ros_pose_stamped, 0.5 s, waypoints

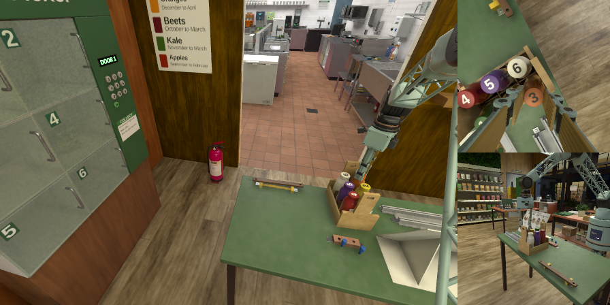R 919 -198 189, 0 0 -100, 82 -57 0, 40. Base. Camera 66 231 814, 79 20 -57, 24 -97 0
pose: {position: {x: 0.9192, y: -0.1979, z: 0.1891}, orientation: {x: -0.887, y: -0.462, z: 0.000, w: 0.002}}
gripper: {position: 0.0399}
base: {forward: 0.0000, left: 0.0000, turn_left: 0.000}

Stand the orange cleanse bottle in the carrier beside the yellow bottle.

pose: {position: {x: 0.9196, y: -0.1978, z: 0.1754}, orientation: {x: -0.887, y: -0.462, z: -0.001, w: 0.001}}
gripper: {position: 0.0549}
